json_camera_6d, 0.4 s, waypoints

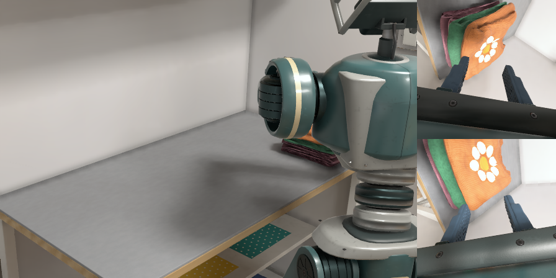R 520 -94 1870, -68 36 63, -42 -90 6, 55. L 426 -56 1772, -33 23 92, -43 -90 7, 54. Base. Camera 1545, 4 -93 -37
{"right": {"position": [0.520, -0.094, 1.870], "rotation": [-0.595, 0.226, -0.771, -0.424, -0.904, 0.062], "gripper": 0.055}, "left": {"position": [0.426, -0.056, 1.772], "rotation": [-0.844, 0.368, -0.390, -0.426, -0.902, 0.071], "gripper": 0.054}, "base": [0.000, 0.000, 0.000]}

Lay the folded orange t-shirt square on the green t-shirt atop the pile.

{"right": {"position": [0.505, -0.113, 1.857], "rotation": [-0.547, 0.274, -0.791, -0.542, -0.836, 0.085], "gripper": 0.062}, "left": {"position": [0.399, -0.068, 1.748], "rotation": [-0.785, 0.418, -0.457, -0.519, -0.847, 0.115], "gripper": 0.062}, "base": [0.000, 0.000, 0.000]}
